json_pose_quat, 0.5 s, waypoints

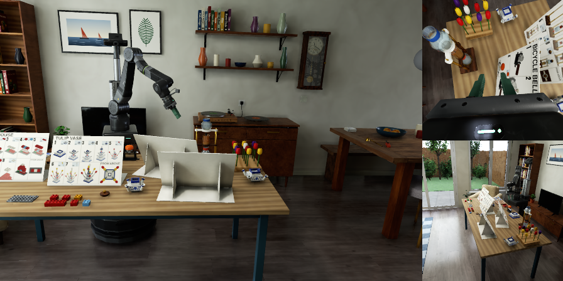R 525 378 373, 19 50 -85, 93 -36 -1, 35. Base. Camera 2364 22 732, -92 29 -27, 30 95 3
{"arm": {"position": [0.525, 0.378, 0.373], "rotation": [0.159, -0.794, -0.542, -0.226], "gripper": 0.035}, "base": [0.000, 0.000, 0.000]}

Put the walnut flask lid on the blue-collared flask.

{"arm": {"position": [0.634, 0.205, 0.364], "rotation": [0.113, -0.878, -0.392, -0.249]}}
